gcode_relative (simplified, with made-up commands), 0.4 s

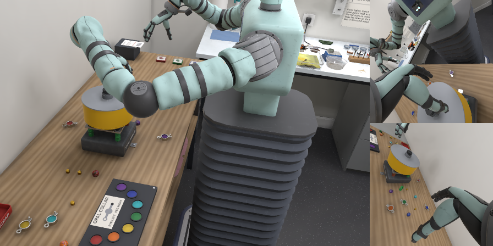R 398 -236 302, 0 0 -100, 87 50 0, 81, tips 13 -10 103, 18 89 104, 3 90 105. L 441 137 283, 2 4 -100, 60 80 4, 69, tips 13 2 105, 18 -80 106, 3 -80 105. Base. Camera 99 1081 822, 10 -82 -57, -98 -17 7

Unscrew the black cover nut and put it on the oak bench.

T1 G91 G1 X0.0 Y-1.8 Z-0.4
T2 G91 G1 X51.5 Y-35.5 Z-20.0 A5.9 B-5.3 C-34.9 S41.3
T2 M100 (thumb) 0.6 -15.3 -1.4
T2 M100 (index) -0.1 10.1 -0.5
T2 M100 (middle) 0.1 7.5 -0.5
